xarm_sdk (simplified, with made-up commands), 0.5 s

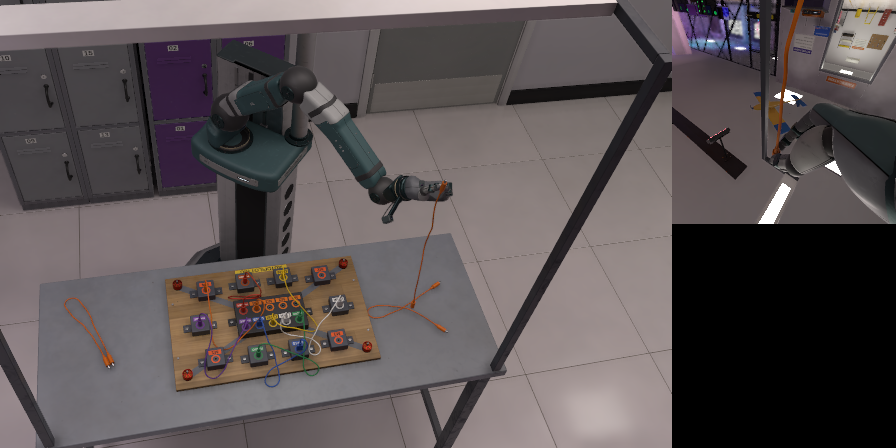R 203 695 579, 49 26 83, -46 89 0, 0, tips 15 36 124, 16 59 125, 6 44 65. Base. Camera 1422 901 1846, -60 -23 -77, -46 88 10
arm.set_servo_cartesian([203.0, 695.0, 579.1, -0.1, 33.9, 27.6])
arm.set_gripper_position(2)
arm.move_thumb(14.8, 36.2, 124.1)
arm.move_index(16.2, 58.9, 125.5)
arm.move_middle(6.2, 44.0, 64.7)
base.move(0.0, 0.0, 0.0)

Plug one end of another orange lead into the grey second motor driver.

arm.set_servo_cartesian([203.1, 695.0, 579.2, -0.2, 33.9, 27.6])
arm.set_gripper_position(0)
arm.move_thumb(14.9, 41.1, 122.8)
arm.move_index(16.9, 53.7, 124.0)
arm.move_middle(6.1, 44.1, 64.9)
base.move(-0.1, 0.0, 0.0)
